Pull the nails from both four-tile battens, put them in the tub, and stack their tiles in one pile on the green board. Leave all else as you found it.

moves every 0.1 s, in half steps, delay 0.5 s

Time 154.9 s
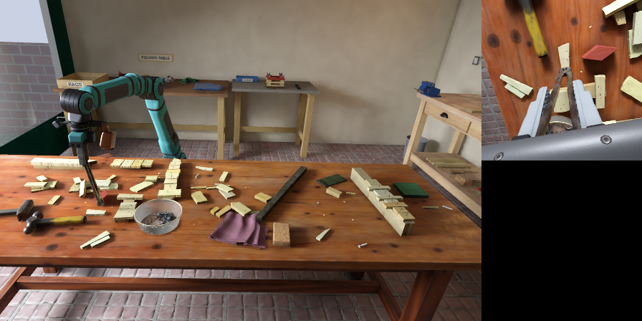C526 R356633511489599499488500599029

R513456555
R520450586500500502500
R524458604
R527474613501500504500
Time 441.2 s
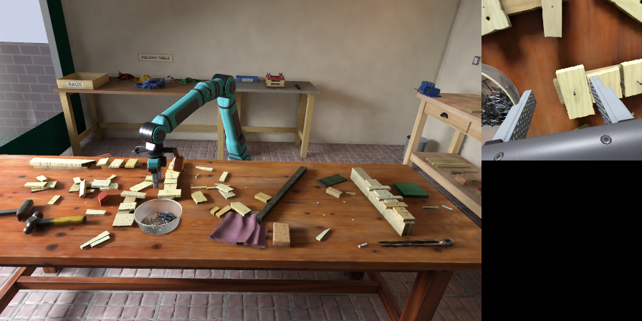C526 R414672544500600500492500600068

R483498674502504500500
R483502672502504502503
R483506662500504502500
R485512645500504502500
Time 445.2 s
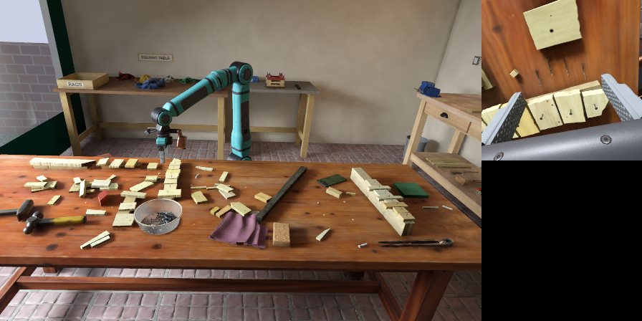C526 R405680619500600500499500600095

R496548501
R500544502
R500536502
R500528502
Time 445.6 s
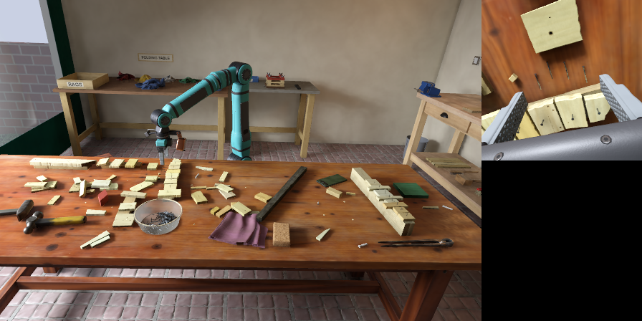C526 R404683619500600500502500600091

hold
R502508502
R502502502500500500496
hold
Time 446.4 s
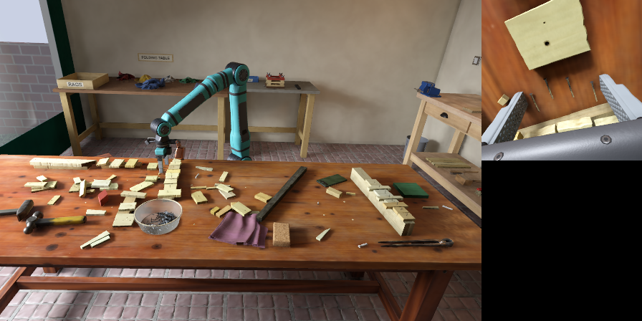C526 R403694619500600500506500600090

R502502502500500500496
hold
R502502502500500500496
hold
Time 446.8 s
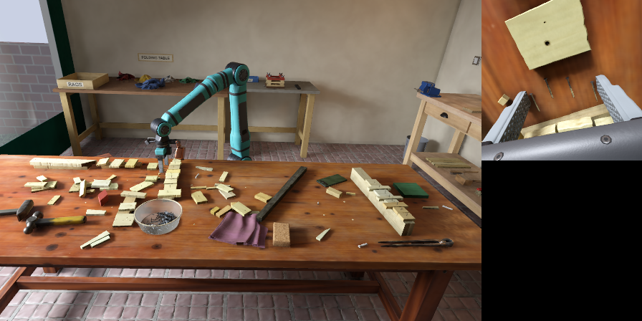C526 R403694618500600500506500600079

R502502502500500500496
hold
R502502502500500500496
hold
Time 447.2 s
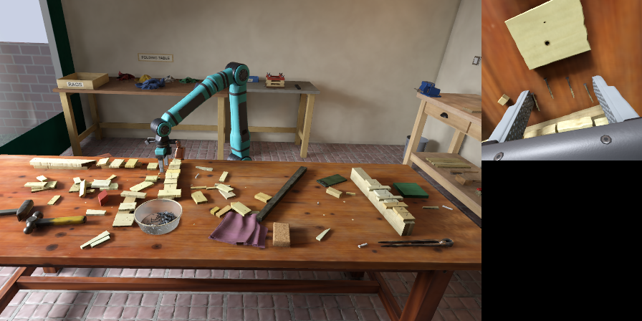C526 R403694618500600500506500600070

R502502502500500500496
hold
R502502502500500500496
hold
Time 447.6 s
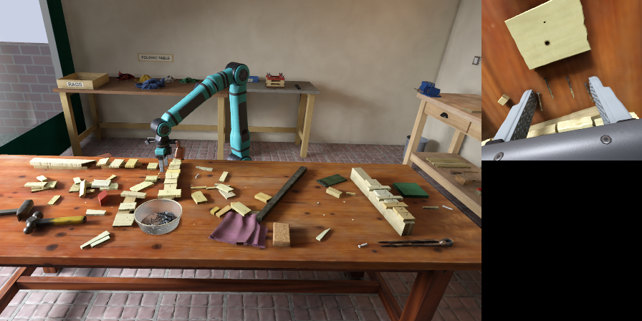C526 R403694618500600500506500600062

R502502502500500500496
hold
R502502502500500500496
hold
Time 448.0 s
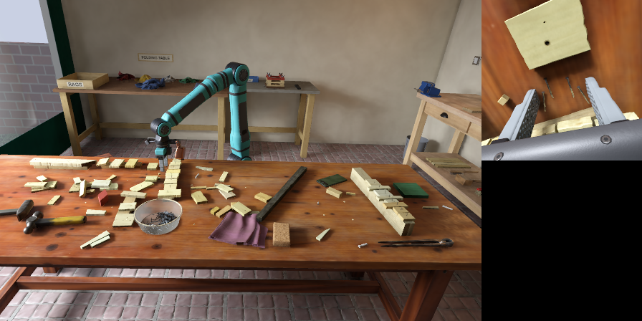C526 R403694618500600500506500600055

R502502502500500500496
hold
R500502502500500500496
hold
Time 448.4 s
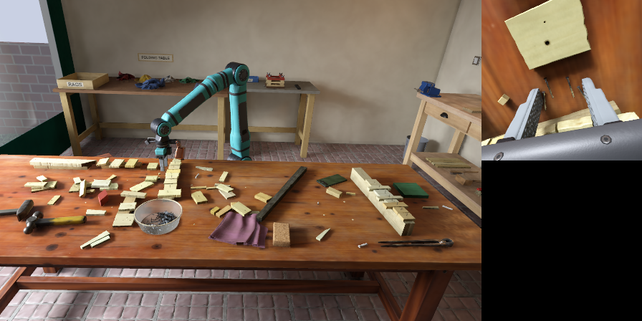C526 R403694618500600500506500600046

R500502502500500500496
hold
R502502502500500500496
hold
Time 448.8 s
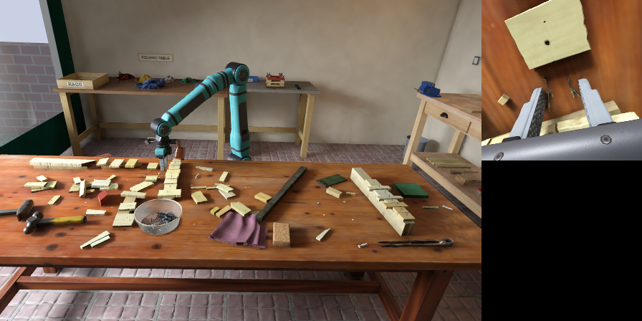C526 R403694618500600500506500600038

R502502502500500500496
hold
R502502502500500500496
hold
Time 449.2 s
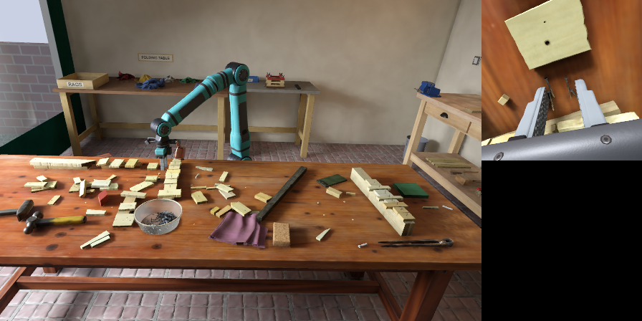C526 R403694618500600500506500600030

R502502502500500500496
hold
R500502502500500500496
hold
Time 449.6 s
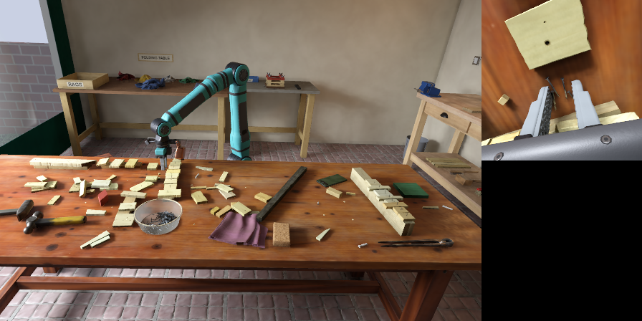C526 R403694618500600500506500600022

R500502502500500500496
hold
R502502502500500500497
hold
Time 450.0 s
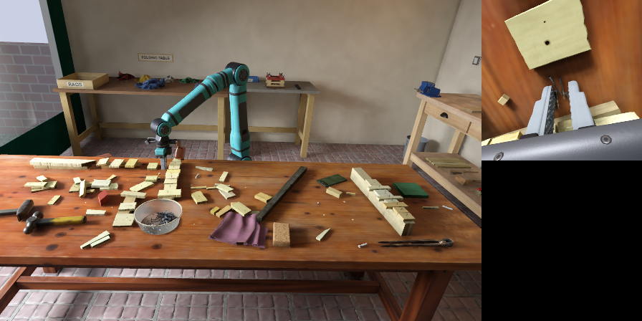C526 R403694618500600500506500600014

hold
hold
hold
hold
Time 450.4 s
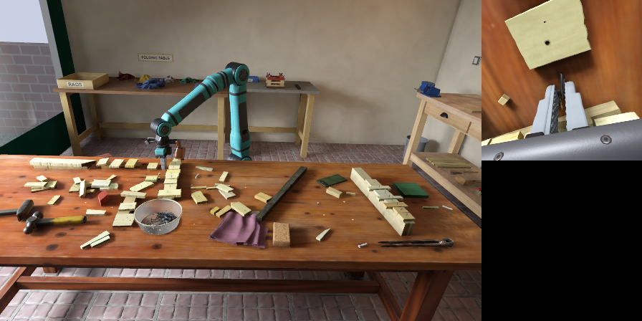C526 R403694618500600500506500600010

hold
hold
hold
hold
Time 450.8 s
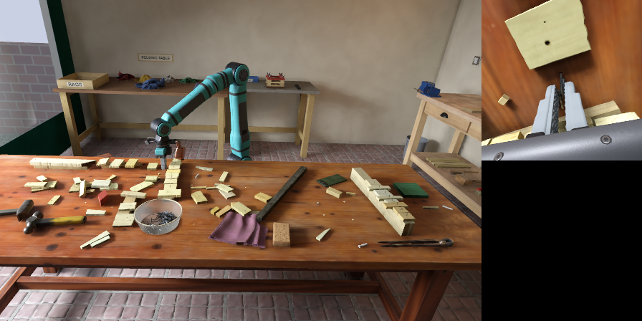C526 R403694618500600500506500600009

hold
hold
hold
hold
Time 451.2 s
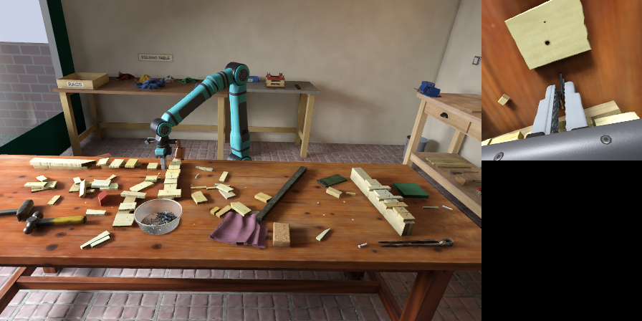C526 R403694618500600500506500600009

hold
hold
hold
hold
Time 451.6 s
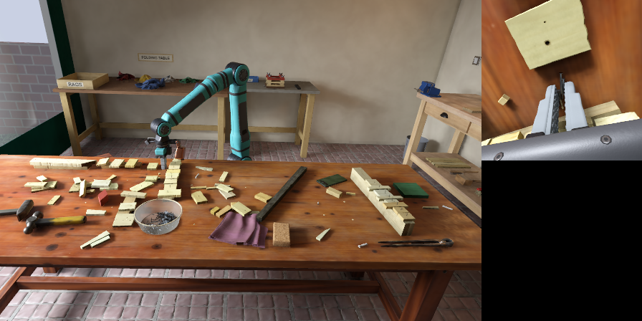C526 R403694618500600500506500600009

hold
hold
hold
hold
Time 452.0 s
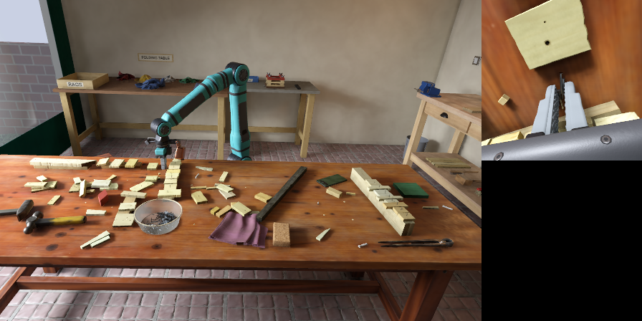C526 R403694618500600500506500600009

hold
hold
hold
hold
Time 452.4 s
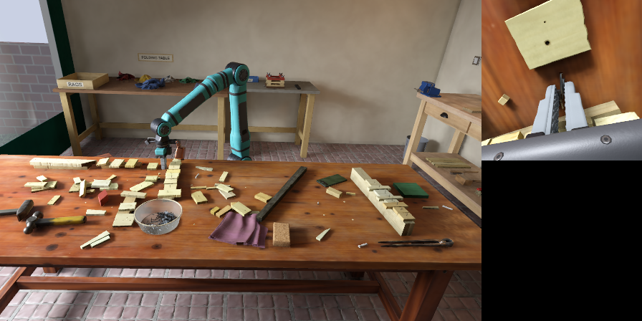C526 R403694618500600500506500600009

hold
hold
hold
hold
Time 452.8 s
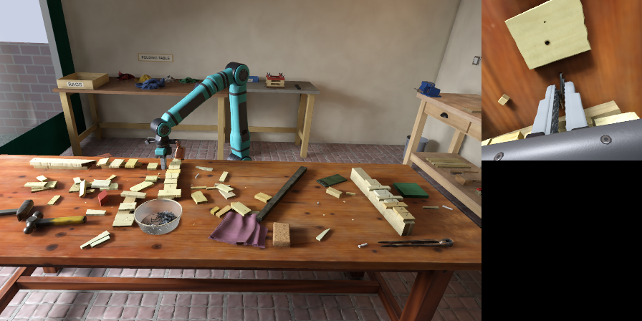C526 R403694618500600500506500600009

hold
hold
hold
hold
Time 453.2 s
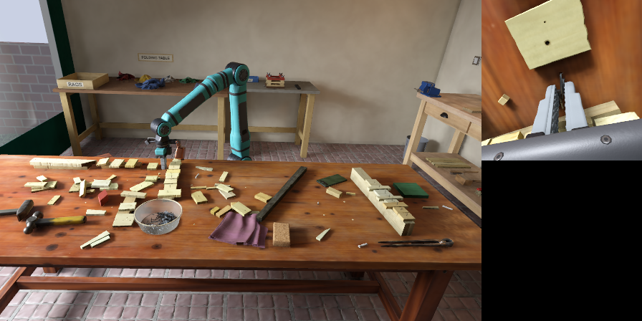C526 R403694618500600500506500600009

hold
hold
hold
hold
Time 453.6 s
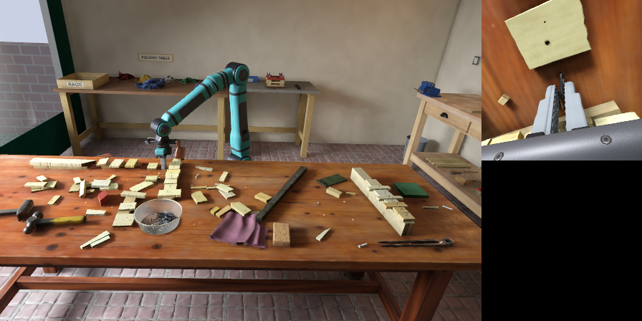C526 R403694618500600500506500600009

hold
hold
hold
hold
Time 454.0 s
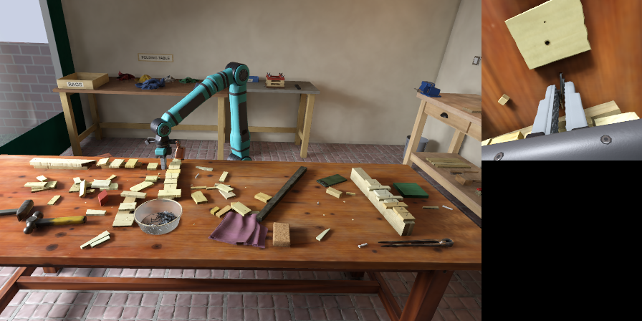C526 R403694618500600500506500600009

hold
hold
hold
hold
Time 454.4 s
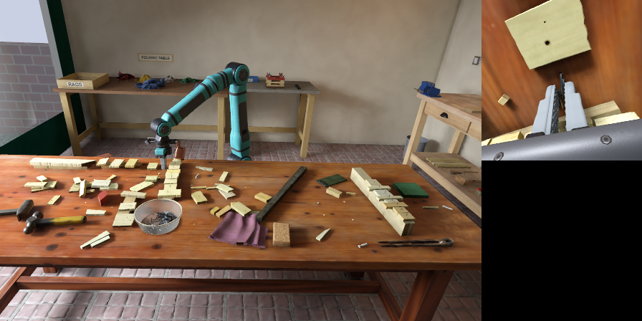C526 R403694618500600500506500600009

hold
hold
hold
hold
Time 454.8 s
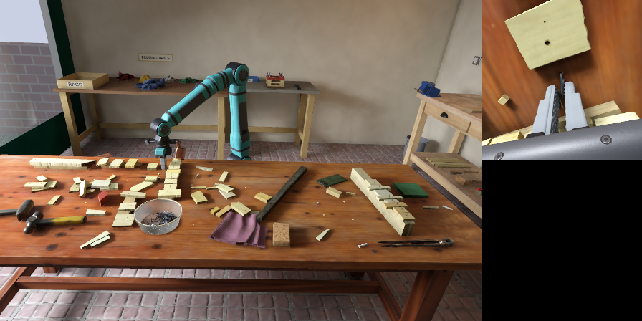C526 R403694618500600500506500600009

R504484503
R508466503
R514440502500500500497
R522422501
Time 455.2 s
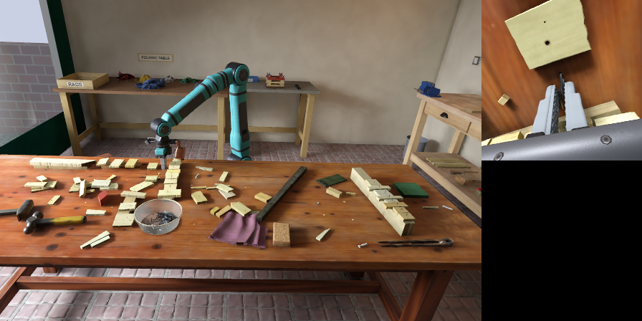C526 R403694618500600500506500600009

R526416500
R528416500
R526432500
R520450499
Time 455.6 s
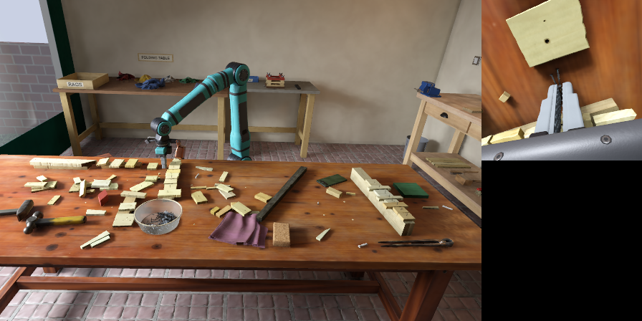C526 R404692619500600500506500600005

R512470500
hold
hold
R502496502
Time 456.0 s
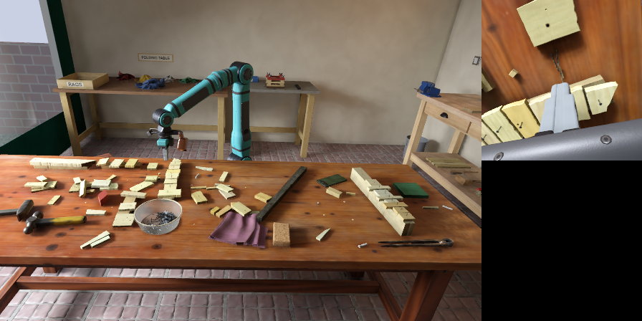C526 R407680618500600500506500600000

hold
hold
hold
hold
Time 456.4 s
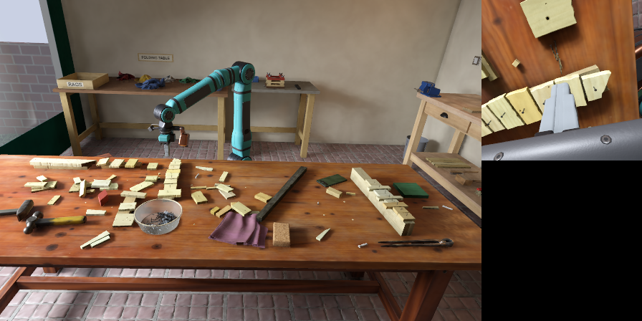C526 R409675618500600500506500600000

hold
hold
hold
hold
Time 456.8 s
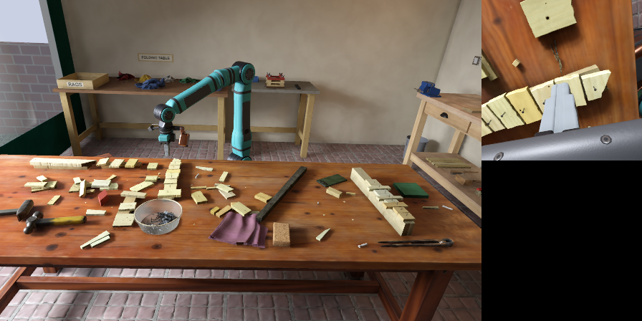C526 R409675618500600500506500600000

hold
hold
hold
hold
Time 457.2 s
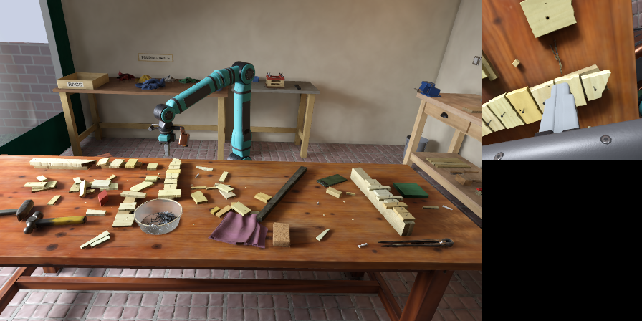C526 R409675618500600500506500600000

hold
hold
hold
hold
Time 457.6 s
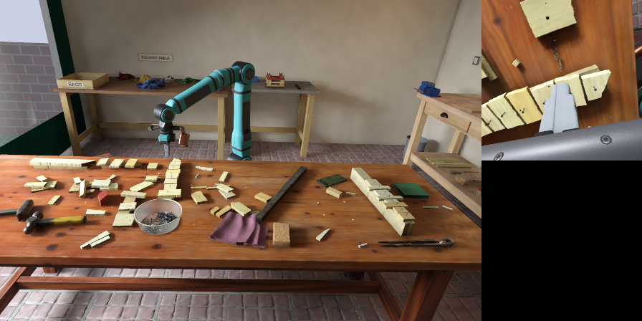C526 R409675618500600500506500600000

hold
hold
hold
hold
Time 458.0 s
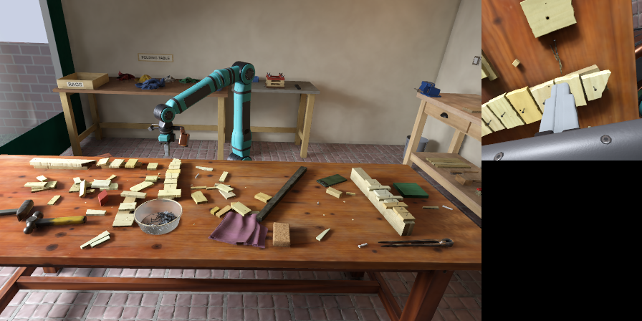C526 R409675618500600500506500600000

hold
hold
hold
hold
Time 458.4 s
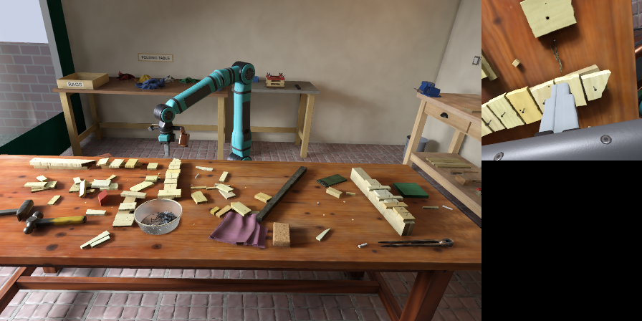C526 R409675618500600500506500600000

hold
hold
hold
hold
